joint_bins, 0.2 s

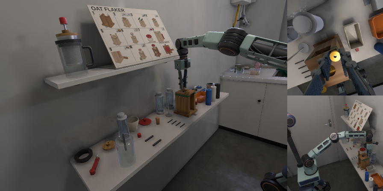R joints -17 65 -64 48 55 89 163, 683 -59 183, -1 0 -100, -15 -99 0, 23. Torso joints 355. Base. Camera 136 790 480, 71 -62 -33, -68 -73 -11

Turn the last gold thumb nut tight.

127 130 123 128 132 130 133 32 128 128 128 128
